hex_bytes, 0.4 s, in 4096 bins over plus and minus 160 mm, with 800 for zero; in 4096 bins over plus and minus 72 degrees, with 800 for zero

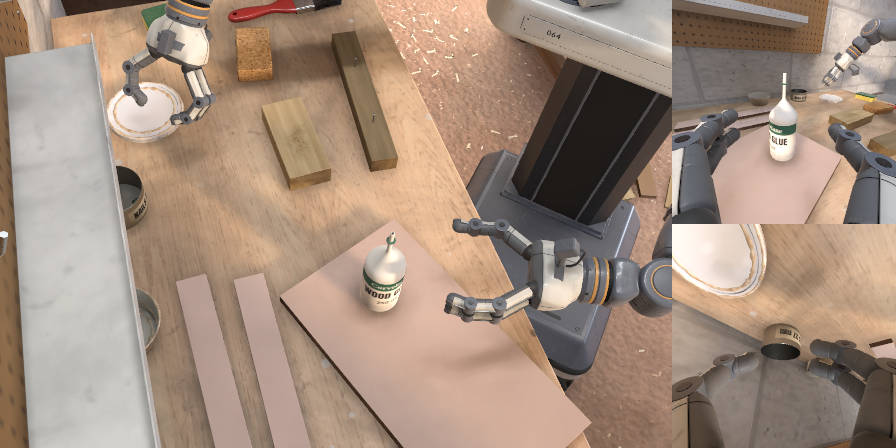R -231 791 685, -32 81 -49, 90 9 -43, 50, tips 0 -34 131, 12 33 132, -12 33 132. L 196 756 417, -98 9 16, 16 2 99, 100, tips 0 59 145, 12 -58 147, -12 -58 147. Camera 1780, 4 85 53, 100 -5 0

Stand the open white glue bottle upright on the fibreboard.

done
